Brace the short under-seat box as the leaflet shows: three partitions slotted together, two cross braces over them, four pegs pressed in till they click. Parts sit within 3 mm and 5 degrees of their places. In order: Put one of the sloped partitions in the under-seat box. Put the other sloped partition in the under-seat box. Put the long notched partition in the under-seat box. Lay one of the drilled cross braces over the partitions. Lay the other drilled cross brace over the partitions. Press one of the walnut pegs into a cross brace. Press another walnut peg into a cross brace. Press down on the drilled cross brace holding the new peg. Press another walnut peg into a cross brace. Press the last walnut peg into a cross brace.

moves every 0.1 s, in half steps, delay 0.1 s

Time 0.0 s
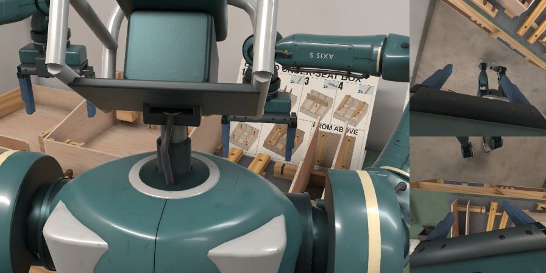C527 R527614456500600501401500510110e591557418 L431594461500600501600500491110e381548405

hold
R500494500 L500494500
R500480500e500482500 L500480500e500482500
R500464500e500464500 L500464500e500464500
R500452500e500454500 L500452500e500452500
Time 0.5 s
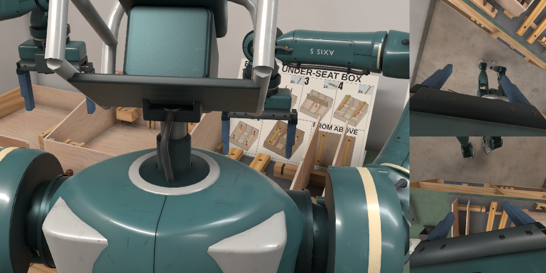C527 R527610456500600501401500510110e591553418 L431590461500600501600500491110e382544405

R500448500e498452499 L500448500e503452499
R500452500e498454499 L500452500e503454499
R500460500e500458500 L500460500e500460500
R500472500e501464503 L500472500e496464502
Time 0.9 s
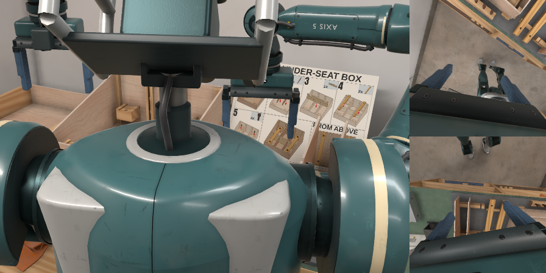C527 R527601456500600501401500510110e591546418 L431581461500600501600500491110e382537405

hold
hold
hold
hold
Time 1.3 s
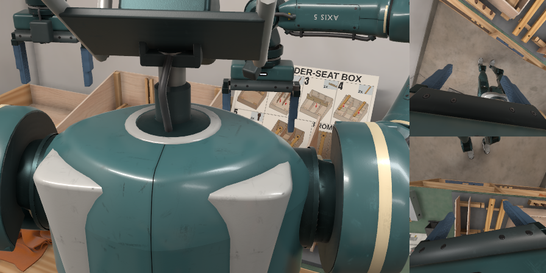C527 R527598456500600501401500510110e591541418 L431578461500600501600500491110e381532405

hold
hold
B500502496
B501505490
B502509483
